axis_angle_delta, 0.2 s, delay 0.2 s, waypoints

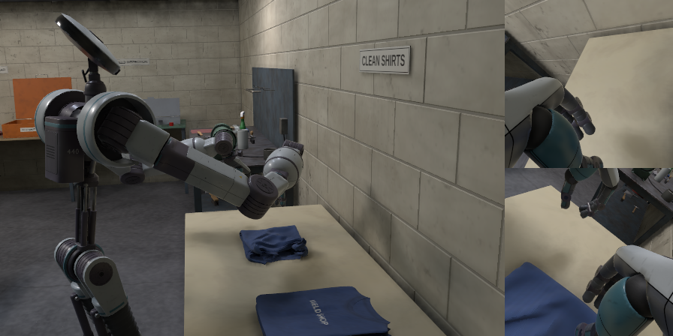R 750 -158 175, -8 -12 -99, 44 89 -14, 33, tips 22 32 153, 30 85 155, 6 86 155. L 733 90 179, -17 -5 -98, -97 -17 18, 35, tips 22 -31 153, 30 -85 154, 6 -88 154. Base. Camera -695 -1578 774, 66 72 -22, 74 -68 -3

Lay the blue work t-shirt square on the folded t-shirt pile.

right position: 1.6 0.1 -0.8; rotation: -0.47 0.12 -0.87 2.3; gripper: 3.8; thumb: 0.0 -0.4 0.1; index: 0.0 0.2 0.0; middle: 0.0 0.1 0.0
left position: -0.8 -1.5 -0.8; rotation: -0.02 0.05 1.00 8.5; gripper: 3.8; thumb: 0.0 0.2 0.0; index: 0.0 -0.2 0.0; middle: 0.0 0.0 0.0
base: 0.0 0.0 0.0
